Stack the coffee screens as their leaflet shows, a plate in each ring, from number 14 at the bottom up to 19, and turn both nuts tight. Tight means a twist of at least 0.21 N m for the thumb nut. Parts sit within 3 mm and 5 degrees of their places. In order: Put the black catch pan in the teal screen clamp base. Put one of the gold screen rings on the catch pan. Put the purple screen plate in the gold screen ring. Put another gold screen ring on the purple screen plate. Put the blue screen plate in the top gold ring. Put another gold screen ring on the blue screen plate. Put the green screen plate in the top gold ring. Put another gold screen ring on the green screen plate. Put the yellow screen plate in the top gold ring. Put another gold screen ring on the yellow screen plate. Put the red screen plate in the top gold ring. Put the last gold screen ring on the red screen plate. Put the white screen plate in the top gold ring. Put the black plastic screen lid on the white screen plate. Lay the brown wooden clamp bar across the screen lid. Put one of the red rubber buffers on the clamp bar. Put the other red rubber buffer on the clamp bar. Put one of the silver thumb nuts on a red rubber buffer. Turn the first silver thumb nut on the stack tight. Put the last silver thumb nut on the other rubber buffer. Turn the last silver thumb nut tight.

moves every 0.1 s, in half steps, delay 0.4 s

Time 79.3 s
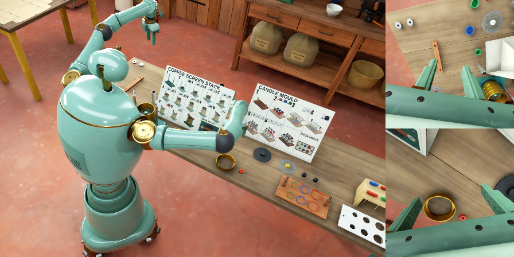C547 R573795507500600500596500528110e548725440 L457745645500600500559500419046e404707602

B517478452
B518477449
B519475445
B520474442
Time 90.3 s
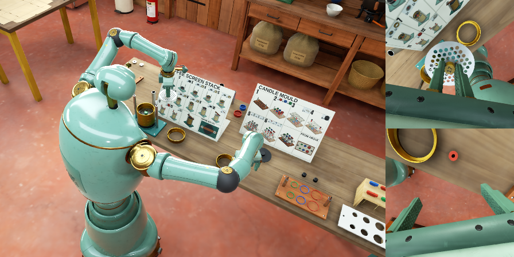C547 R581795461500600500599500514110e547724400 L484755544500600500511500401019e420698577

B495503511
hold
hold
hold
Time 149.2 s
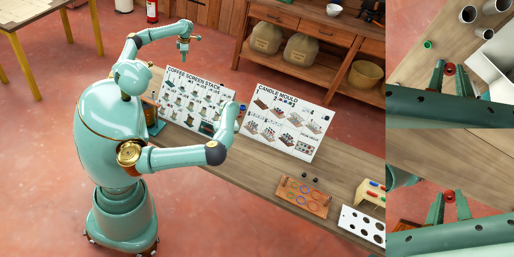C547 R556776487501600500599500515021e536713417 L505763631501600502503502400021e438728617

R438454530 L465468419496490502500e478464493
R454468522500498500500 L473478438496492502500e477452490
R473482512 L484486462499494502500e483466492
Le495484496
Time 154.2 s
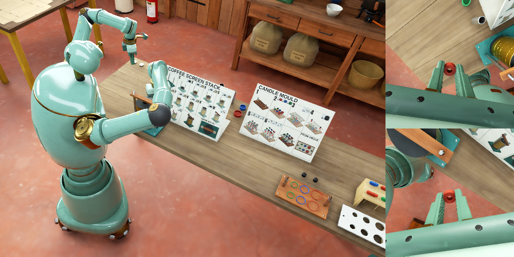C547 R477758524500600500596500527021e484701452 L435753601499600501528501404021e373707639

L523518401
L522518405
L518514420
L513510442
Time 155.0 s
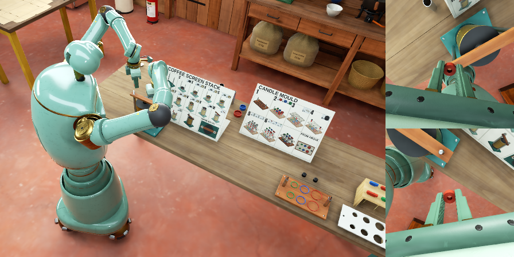C547 R477758523500600500596500527021e484701452 L444761564500600501527501404021e405694622

L500498500
hold
L491500498
L475504493
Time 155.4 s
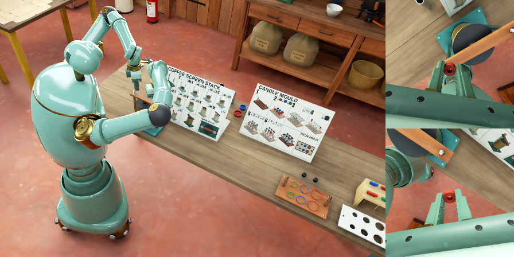C547 R477758524500600500596500527021e484701452 L445762560500600500527500404021e408693620

L472510493
L484514495
L494518498499500502500
L498520499
L500514500
hold
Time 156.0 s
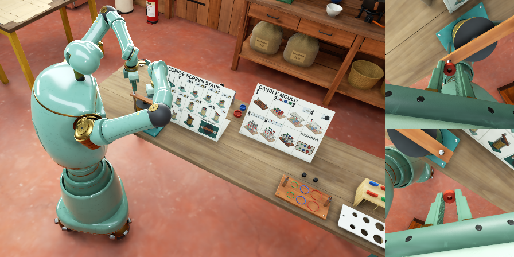C547 R477758524500600500596500527021e484701452 L442763559501600500527500404021e407693620

L498502499
hold
hold
hold
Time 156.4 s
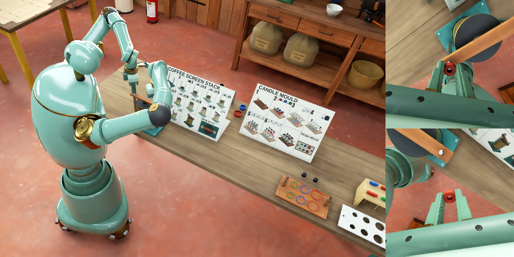C547 R477758524500600500596500527021e484701452 L441766559500600500527500404021e408695620

hold
L497500500
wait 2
L496510499
L496522499
L496522499
L496516499
hold
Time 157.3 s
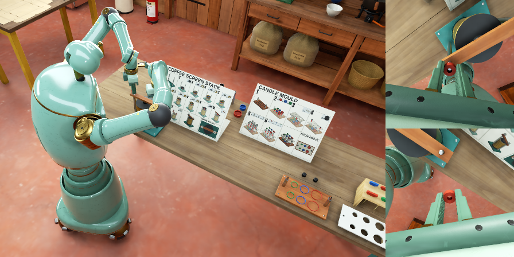C547 R477758524500600500596500527021e484701452 L441767559500600500527500404021e408695621

L496504499
hold
hold
L496502499500500500519
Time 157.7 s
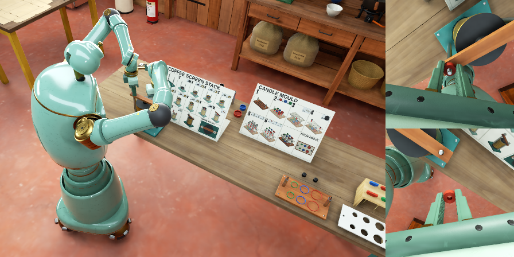C547 R477758524500600500596500527021e484701452 L441770559500600500527500404021e410697621

hold
hold
hold
R499500504 L499496502
R493504525 L499474502
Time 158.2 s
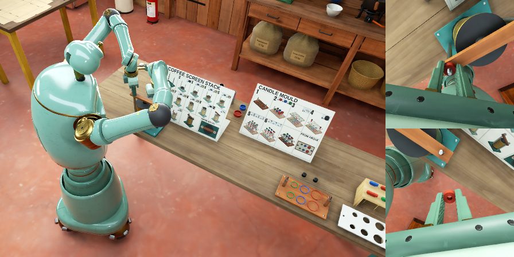C547 R477758524500600500596500527021e484701452 L441771559500600500527500404023e410697621

R486512547 L499448507
R482514555 L497444526
R484512549 L498458547500500500512
R490508533 L497488572
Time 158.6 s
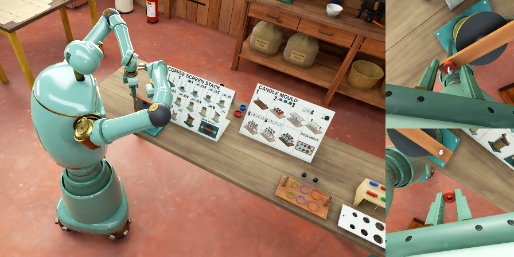C547 R477758524500600500596500527021e484701452 L441770559500600500527500404040e410697621

L495520590
L493536599502498501500
L495538600
L495540600
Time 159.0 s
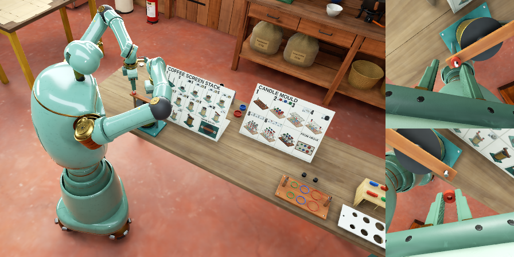C547 R474761534500600500596500527021e484702463 L441760564501600500527499404045e402694624

L495540600
L495542603
L495542603503498500500
L495542600
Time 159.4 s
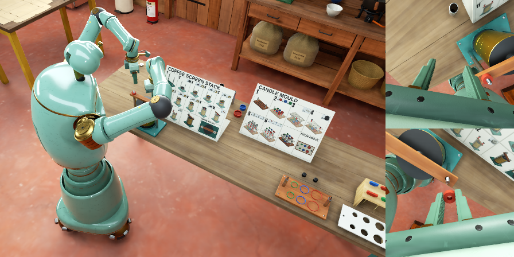C547 R474761536500600500596500527021e484703464 L439766584500600499528499404052e389705636

L495540600
L495540603
L495540603
L495540603
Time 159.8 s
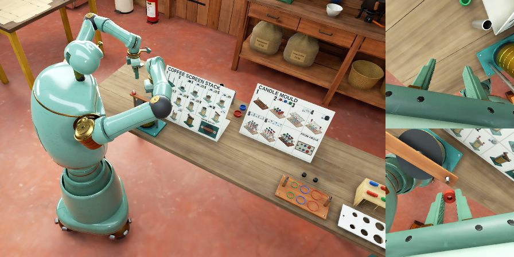C547 R474761536500600500596500527021e484703464 L438774603500600499528499404052e376717642

L496540599503498500500
L496540599
L495540603
L495540600e502506501
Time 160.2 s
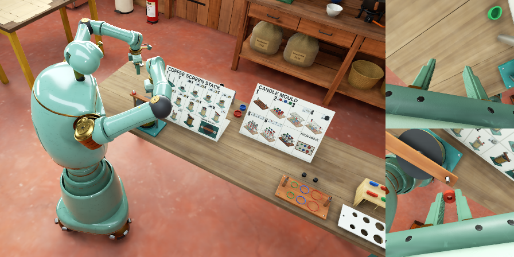C547 R474761536500600500596500527021e484703464 L437783624500600499528499404052e367726644

L495540600
L496540602503500500500
L495540600
L496540602503498500500
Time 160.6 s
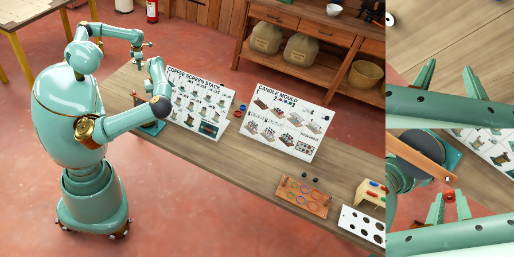C547 R474761536500600500596500527021e484703464 L435793648500600499529499404052e364730644

L497538597
L497532582
L497524562503500500500
L500514536
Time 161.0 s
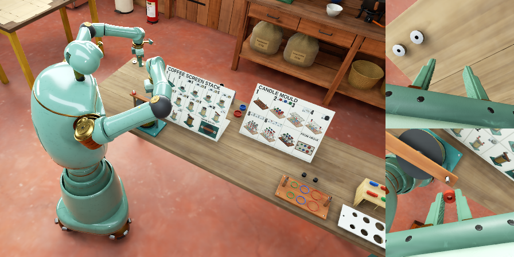C547 R474761536500600500596500527021e484703464 L434802670500600499530499404052e368732644

hold
hold
hold
hold
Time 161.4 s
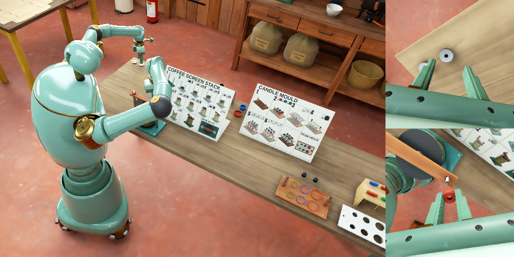C547 R474761536500600500596500527021e484703464 L433809687500600499531499405052e378735644

hold
hold
L500498500
hold
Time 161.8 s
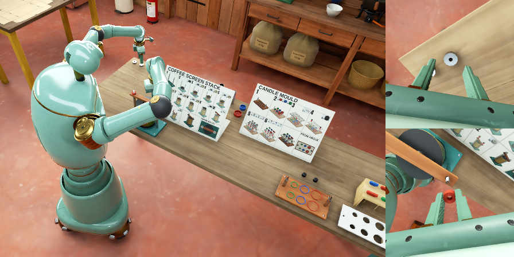C547 R474761536500600500596500527021e484703464 L433809689500600500531500405052e379736644

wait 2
R495504516 L502520497500502500500
R491510534 L505540497500504500500
R493514528 L503546500e520514498
R497518510 L502538501
R498518499 L500520497
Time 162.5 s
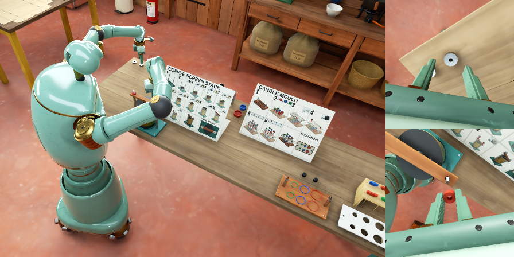C547 R474761536500600500596500527021e484703464 L433809689500600500531500405052e380736644

R500518497 L500508497
R498510499
L499500502
hold
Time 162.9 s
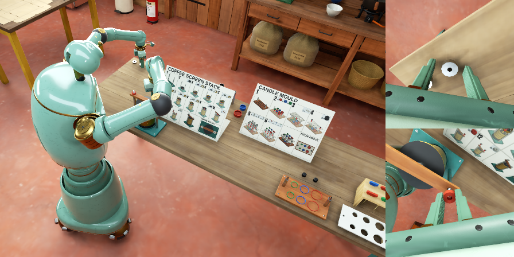C547 R473764541500600500596500527021e484704469 L434818689500600500529500404052e383739643

L498498499500500500460
L498500499500500500460
L498500499500500500460
L500498500500500500490
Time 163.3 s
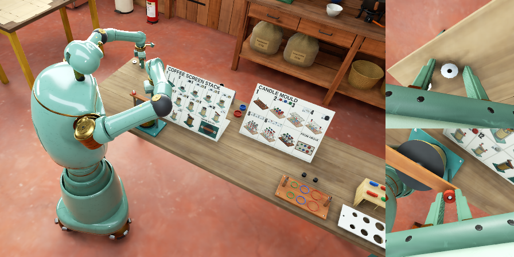C547 R473767541500600500596500527021e484706469 L434819689500600500529500404052e384740643

L500498500500500500490
L501498498500500500490
hold
L498500499
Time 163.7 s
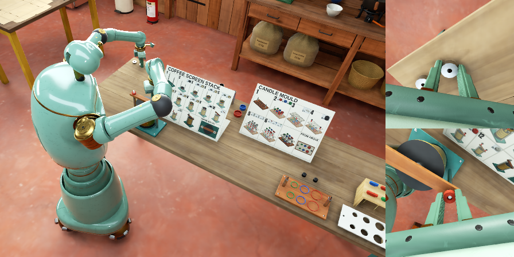C547 R473767540500600500596500527021e484706469 L434819689500600500529500404029e383740643

hold
hold
hold
hold
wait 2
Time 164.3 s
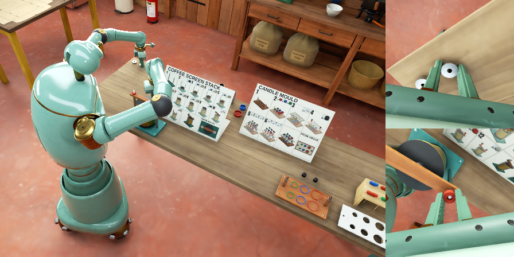C547 R473767540500600500596500527021e484706469 L434819689500600500529500404029e384740643

R497500500
hold
hold
R498512499
R498522499
R498522499
R498512499
R498506499
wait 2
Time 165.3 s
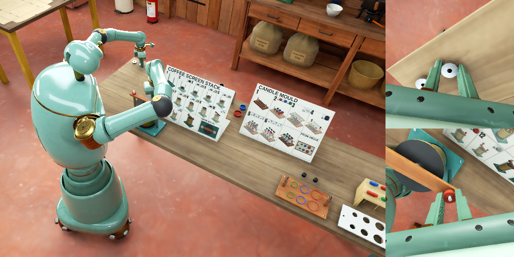C547 R473769541500600500596500527021e485707470 L434819689500600500529500404029e383740643

R498504499
R498502499498500499519
hold
R499500502500500500500
hold
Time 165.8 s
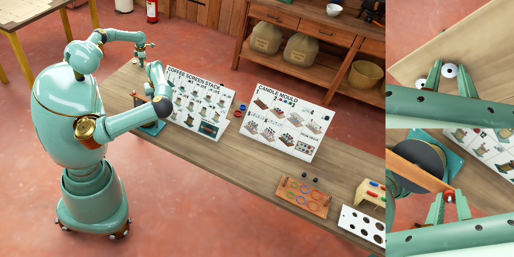C547 R473770541500600500596500527021e485708469 L434819689500600500529500404029e384740643

R498496499 L500494497
R501474496 L500472490500498500500
R503448490 L501446480500496500500
R506428469 L502432456500490500500
